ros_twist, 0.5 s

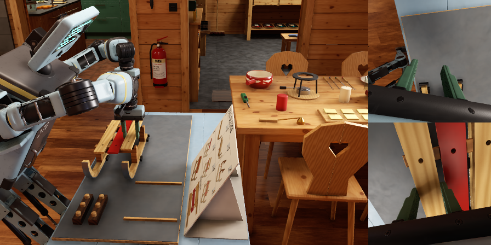R 458 -31 122, 0 -1 -100, -100 1 0, 39. L 382 326 168, 0 -1 -100, 94 -34 0, 44. Base. Camera 746 -1314 777, -5 91 -42, 100 5 -1

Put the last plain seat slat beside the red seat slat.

right_twist: {linear: {x: 0.002, y: -0.003, z: -0.021}, angular: {x: 0.02, y: 0.00, z: 0.00}}
right_gripper: {position: 0.000}
left_twist: {linear: {x: 0.000, y: 0.000, z: 0.000}, angular: {x: 0.00, y: 0.00, z: 0.00}}
left_gripper: {position: 0.044}
cmd_vel: {linear: {x: 0.000, y: 0.000}, angular: {z: 0.000}}
